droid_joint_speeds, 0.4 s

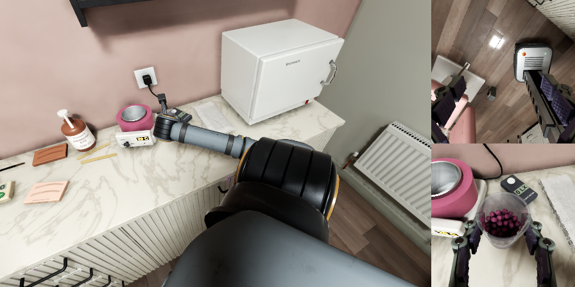R joints -6 46 113 -2 -76 67, 519 -501 974, 54 -60 -58, -75 -67 -1, 55. L joints -1 136 118 132 -70 20, 402 336 1172, 0 0 -100, 0 -100 0, 106. Torso joints 757. Camera 89 -71 1490, 31 -59 -75, -89 -46 0

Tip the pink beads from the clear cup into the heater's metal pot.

[1.00, -0.70, -0.53, -0.25, -0.32, -0.53, 0.52, 0.01, -0.01, 0.01, -0.01, -0.01, 0.01, 0.00, 0.000]
